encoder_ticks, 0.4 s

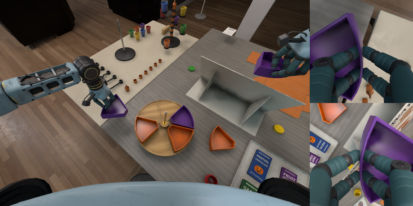R joints 91 75 -72 95 91 -108 23, 451 -423 346, 0 -1 -100, 100 -5 0, 0, tips 18 -7 129, 19 6 130, -19 6 131, -19 -7 130. L joints 71 53 -86 101 77 -81 -64, 465 232 125, -2 0 -100, 39 92 -1, 0, tips 19 6 130, 19 -6 131, -19 -7 130, -19 6 130. Torso joints 742. Base. Head 0 57. Camera 124 -1 659, 54 0 -84, 0 -100 0
3083,2901,1224,3126,3088,815,2306,0,18,-7,129,19,6,130,-19,6,131,-19,-7,130,2856,2656,1065,3199,2929,1125,1316,0,19,6,130,19,-6,131,-19,-7,130,-19,6,130,742,0,0,2048,2047,2696

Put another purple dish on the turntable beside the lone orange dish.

3084,2902,1225,3126,3089,813,2306,0,18,19,113,19,-34,91,-19,-36,93,-19,35,90,2898,2384,1053,3072,2935,1080,1263,0,19,-24,110,19,38,91,-19,34,93,-19,-34,93,741,0,0,2048,2046,2696
